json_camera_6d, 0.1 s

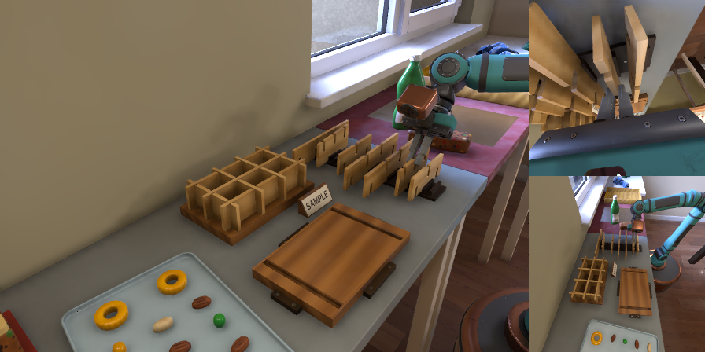R 369 -40 952, -36 93 4, 74 31 -59, 8. Camera 1488, -4 -87 -50
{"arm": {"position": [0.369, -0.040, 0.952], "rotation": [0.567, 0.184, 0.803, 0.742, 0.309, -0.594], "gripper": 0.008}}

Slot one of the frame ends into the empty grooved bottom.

{"arm": {"position": [0.369, -0.053, 0.945], "rotation": [0.566, 0.184, 0.804, 0.742, 0.311, -0.594], "gripper": 0.000}}
